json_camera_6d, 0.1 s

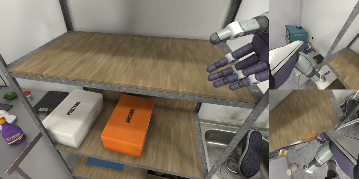R 137 -53 251, -91 32 27, 37 30 88, 93, tips 15 -10 122, 21 103 119, 4 105 123, -13 105 119, -28 102 98. L -438 -63 304, 37 7 93, 89 27 -38, 93, tips 15 10 122, 21 -103 119, 4 -105 123, -13 -106 119, -28 -101 98. Camera 720, 0 -78 -62
{"right": {"position": [0.137, -0.053, 0.251], "rotation": [-0.203, -0.897, 0.394, 0.368, 0.303, 0.879], "gripper": 0.093, "thumb": [0.015, -0.010, 0.122], "index": [0.021, 0.103, 0.119], "middle": [0.004, 0.105, 0.123], "ring": [-0.013, 0.105, 0.119], "little": [-0.028, 0.102, 0.098]}, "left": {"position": [-0.438, -0.063, 0.304], "rotation": [0.276, -0.960, -0.037, 0.887, 0.269, -0.376], "gripper": 0.093, "thumb": [0.015, 0.010, 0.122], "index": [0.021, -0.103, 0.119], "middle": [0.004, -0.105, 0.123], "ring": [-0.013, -0.106, 0.119], "little": [-0.028, -0.101, 0.098]}}

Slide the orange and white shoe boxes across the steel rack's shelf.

{"right": {"position": [0.120, -0.034, 0.247], "rotation": [-0.119, -0.807, 0.578, 0.307, 0.523, 0.795], "gripper": 0.093, "thumb": [0.015, -0.010, 0.122], "index": [0.021, 0.103, 0.119], "middle": [0.004, 0.105, 0.123], "ring": [-0.013, 0.105, 0.119], "little": [-0.028, 0.101, 0.098]}, "left": {"position": [-0.431, -0.050, 0.324], "rotation": [0.268, -0.963, -0.026, 0.885, 0.257, -0.388], "gripper": 0.093, "thumb": [0.015, 0.010, 0.122], "index": [0.021, -0.103, 0.119], "middle": [0.004, -0.105, 0.123], "ring": [-0.013, -0.106, 0.119], "little": [-0.028, -0.101, 0.098]}}
